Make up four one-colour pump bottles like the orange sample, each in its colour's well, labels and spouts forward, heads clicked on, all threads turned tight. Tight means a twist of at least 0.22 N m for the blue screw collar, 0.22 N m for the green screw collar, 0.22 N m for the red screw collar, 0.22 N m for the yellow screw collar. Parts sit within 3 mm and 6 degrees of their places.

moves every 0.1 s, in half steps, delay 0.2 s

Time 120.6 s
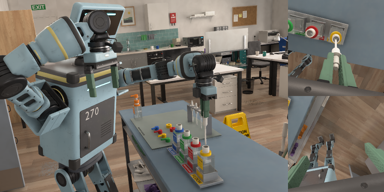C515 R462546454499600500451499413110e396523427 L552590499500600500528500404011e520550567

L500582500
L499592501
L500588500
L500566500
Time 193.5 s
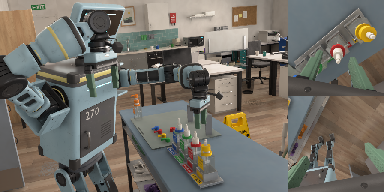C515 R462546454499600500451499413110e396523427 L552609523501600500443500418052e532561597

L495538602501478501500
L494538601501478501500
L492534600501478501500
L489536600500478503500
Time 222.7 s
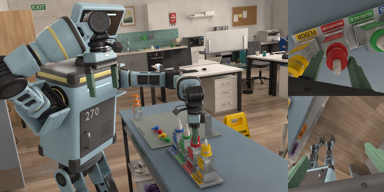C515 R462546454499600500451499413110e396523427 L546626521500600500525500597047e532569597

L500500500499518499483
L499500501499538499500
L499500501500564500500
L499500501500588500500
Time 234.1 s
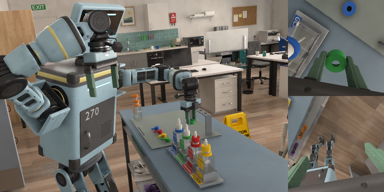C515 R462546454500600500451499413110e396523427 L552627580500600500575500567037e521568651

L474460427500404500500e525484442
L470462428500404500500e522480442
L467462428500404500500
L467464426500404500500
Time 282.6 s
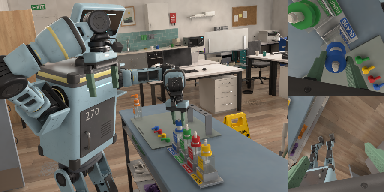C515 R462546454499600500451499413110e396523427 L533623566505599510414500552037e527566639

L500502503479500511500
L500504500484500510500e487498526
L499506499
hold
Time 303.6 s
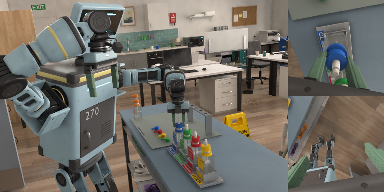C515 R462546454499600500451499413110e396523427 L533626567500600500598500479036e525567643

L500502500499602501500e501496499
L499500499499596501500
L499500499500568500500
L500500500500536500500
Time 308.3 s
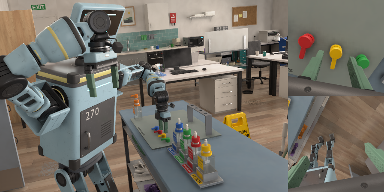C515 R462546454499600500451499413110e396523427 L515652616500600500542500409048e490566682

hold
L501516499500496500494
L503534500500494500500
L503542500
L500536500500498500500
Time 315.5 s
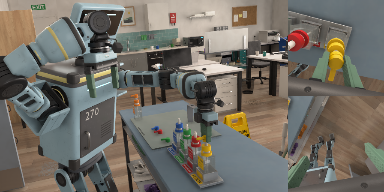C515 R462546454499600500451499413110e396523427 L553616499500600500529500404027e523562570

hold
hold
L500502500500500500515
hold
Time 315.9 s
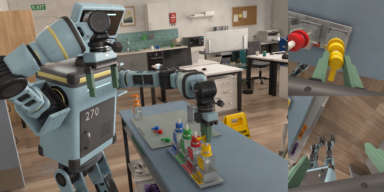C515 R461546454499600500451499413110e396523427 L553616499500600500529500404027e523562570

hold
hold
L500496500
L500486500
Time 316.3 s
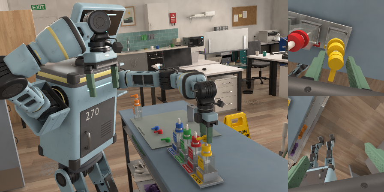C515 R462546454499600500451499413110e396523427 L553616499500600500529500404042e523562570

L500472503
L500456521
L499452547
L498472578500502500500
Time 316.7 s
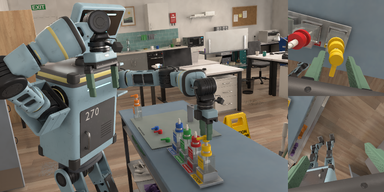C515 R462546454499600500451499413110e396523427 L553612499500600500529500404042e523561570

L495502600
L497520609
L495526608501502501500
L494530607501504501500
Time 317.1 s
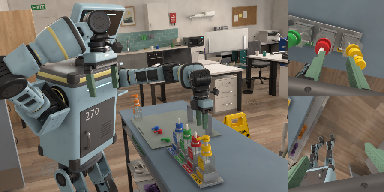C515 R462546454499600500451499413110e396523427 L552608517501600499528499404042e530558588

L495534605
L494536607500502503500
L491534607500502503500e487510606
L485534604501504501500
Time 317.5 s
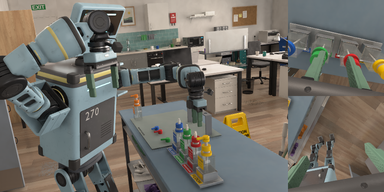C515 R461546454499600500451499413110e396523427 L551614540501600500526500404042e532561612

L479532602
L474536602500502500500
L472534601500502500500
L465534600
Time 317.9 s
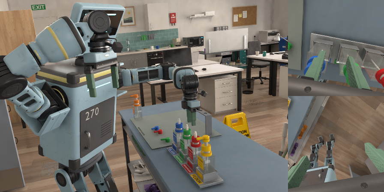C515 R462546454499600500451499413110e396523427 L548622563500600500524500403042e528564635

L461534596501502501500
L456534595
L451534592499502501500
L446532591499504501500
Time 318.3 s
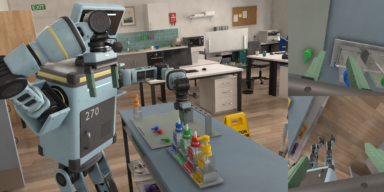C515 R462546454499600500451499413110e396523427 L540629585500600500523500403042e518567656

L443532589
L442534587501502501500
L442536587501502501500
L443536586500502500500
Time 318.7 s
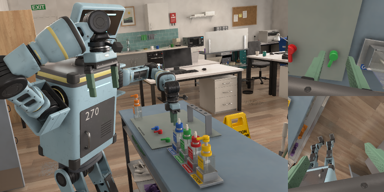C515 R462546454499600500451499413110e396523427 L528637605500600499521499402042e502567673

L444538584500502500500e407486548
L448540577500502500500e416488535
L456540565500502500500e429488526
L467536546
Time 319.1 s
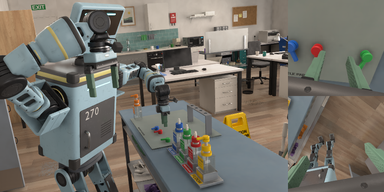C515 R461546454500600500451499413110e396523427 L516645624500600500519499402042e482564686

L484522524
L494512510
hold
hold
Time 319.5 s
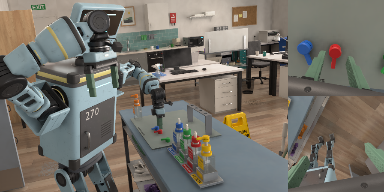C515 R461546454499600500451499413110e396523427 L510652632500600500518500402042e472562690

L501500499
hold
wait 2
L501508501500496500500
L501518501500490500500
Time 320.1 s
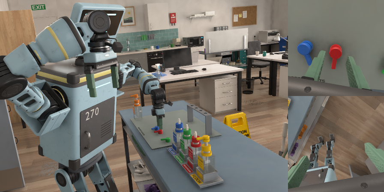C515 R462546454499600500451499413110e396523427 L510652632500600500518500402042e472562689

L500530503500486500500
L500538503500486500500
L500534500500490500500
L500524500
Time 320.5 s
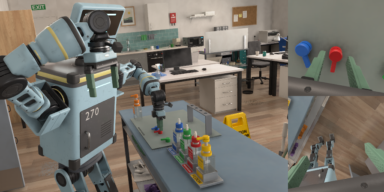C515 R462546454499600500451499413110e396523427 L510655632500600500524500403042e474563689

L500512500
hold
hold
hold
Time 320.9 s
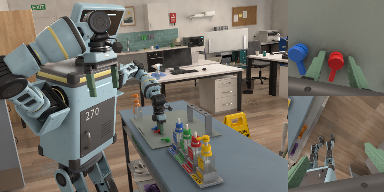C515 R462546454499600500451499413110e396523427 L510661633500600500529500404042e477564688

hold
L500500500500500500460
L500500500500500500460
L500500500500500500460
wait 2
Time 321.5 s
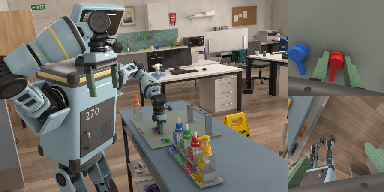C515 R462546454499600500451499413110e396523427 L510661633500600500529500404028e477564688

hold
L500494500
L501482499
L508462494
L520442483
L538434469
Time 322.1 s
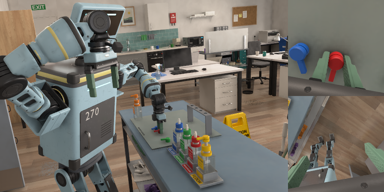C515 R462546454499600500451499413110e396523427 L510659633500600500529500404027e476563688

L555438455
L566446446
L573454439
L575460436
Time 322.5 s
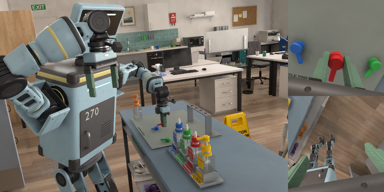C515 R461546454499600500451499413110e396523427 L518646626500600500529500404027e479563687

L578466436
L575470436
L575470433e577502437
L572468427501502499500e574494434
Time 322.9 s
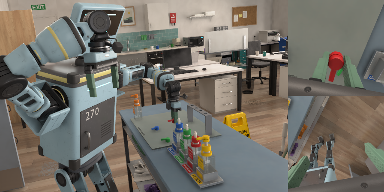C515 R462546454499600500451499413110e396523427 L534637613500600500529500404027e496566678

L563468422
L550470416
L543466409
L528468408
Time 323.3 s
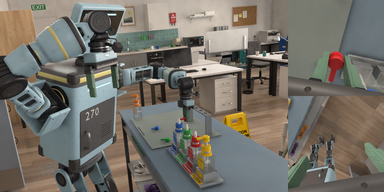C515 R462546454499600500451499413110e397523427 L549630597499600500528501404027e513566663

L517468403
L504468399
L492470400e532484419
L487470400e527482418
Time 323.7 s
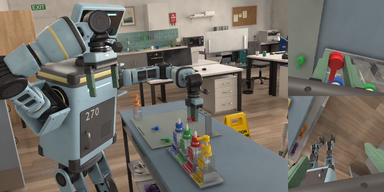C515 R462546454499600500451499413110e396523427 L556623576500600500528500404027e524565646

L485470402e523484416
L481476401e519488412
L484474398
L484480403
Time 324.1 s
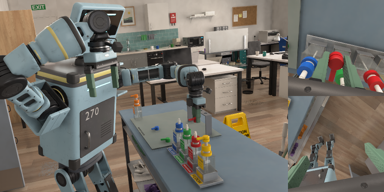C515 R462546454499600500451499413110e396523427 L554616554500600500528500404027e530561628

L485490412
L487496430
L493506457
L496510480499500499500
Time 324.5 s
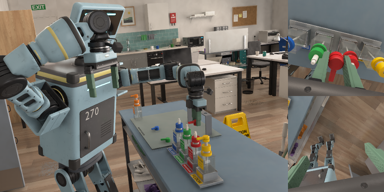C515 R462546454499600500451499413110e396523427 L550612533499600500528501404027e532559608

hold
hold
hold
hold
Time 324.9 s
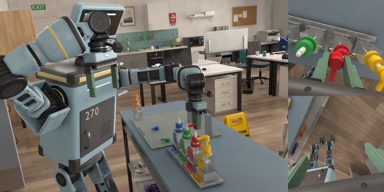C515 R462546454499600500451499413110e396523427 L549613527500600500528500404027e532560602

hold
L496502486500502500500
L490502472
L487502470
L490502478
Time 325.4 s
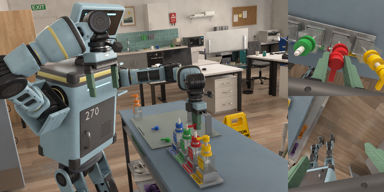C515 R462546454499600500451499413110e396523427 L548613525500600500527500404027e532560602

L494504489
L500504497
L500508500
L500510500
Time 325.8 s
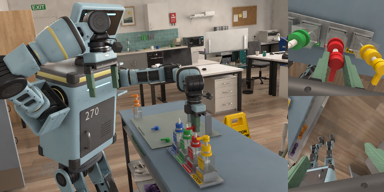C515 R462546454499600500451499413110e396523427 L546614521500600500527500404027e531560597

hold
L500506500
hold
hold
hold
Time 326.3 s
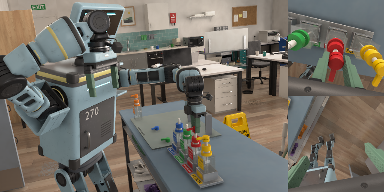C515 R461546454499600500451499413110e396523427 L546615521500600500527500404027e531561597

L501494501
L502486504
L508484515
L512496526
L513500528
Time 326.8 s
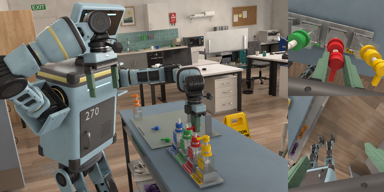C515 R462546454499600500451499413110e396523427 L547613522500600500527500404027e532560598

L510502519
L505502510
hold
hold
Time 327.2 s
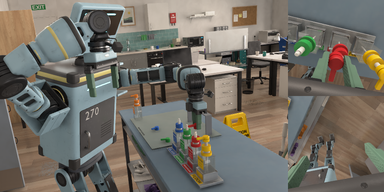C515 R462546454499600500451499413110e396523427 L549613527500600500527500404027e532560602

hold
hold
L495500488
L488502474
L487504472
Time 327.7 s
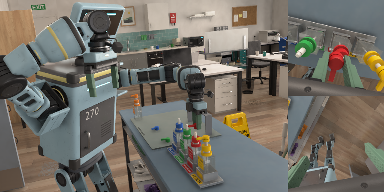C515 R462546454499600500451499413110e396523427 L549613527500600500527500404027e532560602

L489504479
L494504489
L498504496
L500506500
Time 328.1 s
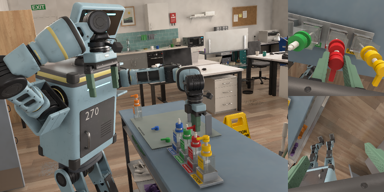C515 R462546454499600500451499413110e396523427 L547614522500600500527500404027e531561598

L500510500
hold
hold
hold
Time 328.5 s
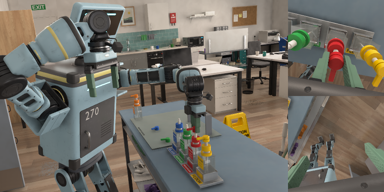C515 R462546454499600500451499413110e396523427 L546615521500600500527500404027e531561597

hold
hold
L499506501
L499512501
L500514500
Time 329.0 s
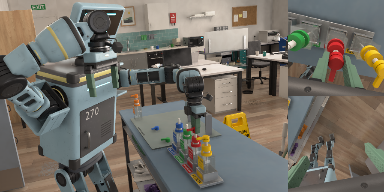C515 R462546454499600500451499413110e396523427 L546615521500600500527500404027e531561597

L500518500501500501500
hold
hold
L500508500
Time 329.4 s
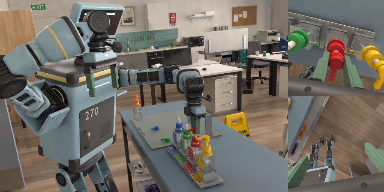C515 R461546454499600500451499413110e396523427 L546616522500600500527500404027e531562597

L500502500
L500500500
hold
hold
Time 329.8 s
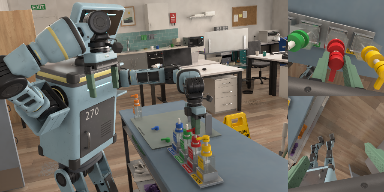C515 R462546454499600500451499413110e396523427 L546616521500600500527500404027e531562597

hold
hold
L500500500500500500515
hold
hold
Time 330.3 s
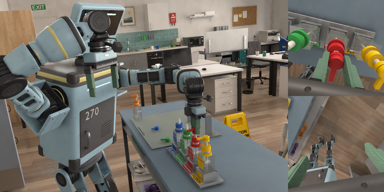C515 R462546454499600500451499413110e396523427 L546616521500600500527500404027e531562597

hold
L500498500
L500488500
L500474503
L495454514500502500500
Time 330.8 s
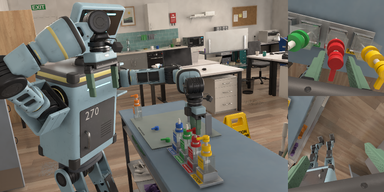C515 R462546454499600500451499413110e396523427 L546616521500600500527500404042e531562597

L489444533500504500500e502466534
L480458562500508500500
L470482588501512501500
L467502601501512501500
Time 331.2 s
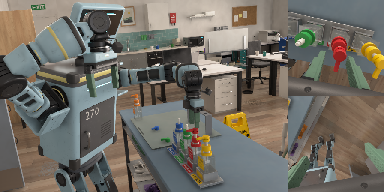C515 R462546454499600500451499413110e396523427 L545607525500600500526500403042e532557601

L465512603500512500500
L464516601500512500500
L465518600501512501500
L467520601500512503500
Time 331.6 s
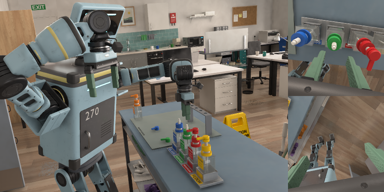C515 R462546454499600500451499413110e396523427 L538606545501600500517500401042e531557622

L467520601500512503500
L465518600501512501500
L465522600501512501500
L468534594501512501500
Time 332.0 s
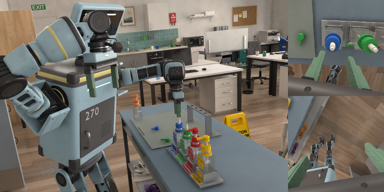C515 R462546454499600500451499413110e396523427 L531610567500600499508499400042e525560644

L469550587501512501500
L475568574500512500500
L480582559500512500500
L484592545500512500500
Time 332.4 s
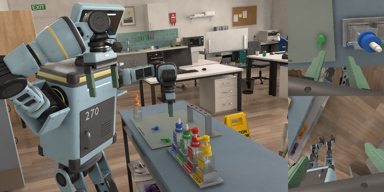C515 R461546454499600500451499413110e396523427 L524617588500600500499500400042e512564664

L489598530500512500500
L494596519500510500500
L496586510500508500500
L497560503500506500500
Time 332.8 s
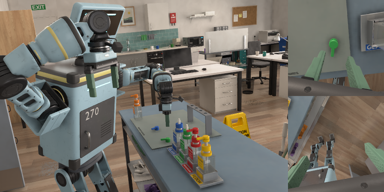C515 R461546454499600500451499413110e396523427 L520637598500600500490500401042e504568672

L499536501e509502492
L500516500
hold
L500500500
